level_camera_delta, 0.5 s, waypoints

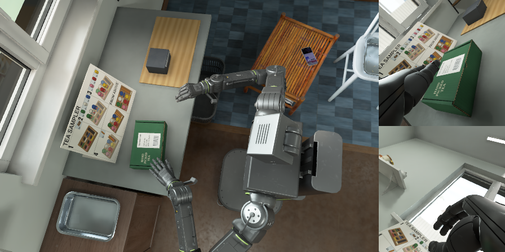R -158 1080 468, -89 34 -30, -27 -93 -25, 16, tips 13 25 104, 20 53 105, 5 53 105, -9 34 55, -18 33 49. L -212 1136 129, -16 98 11, 64 19 -74, 25, tips 46 -87 62, 22 -121 81, 4 -128 85, -15 -121 82, -34 -104 71. Base. Camera 2095, -10 95 30, 99 10 0

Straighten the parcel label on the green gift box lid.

R507494510500500500512t500492500i500509500m500509500r500500500l500500500 L499499497500500500499i500500500m500500500r500500500l500501501 B500500500
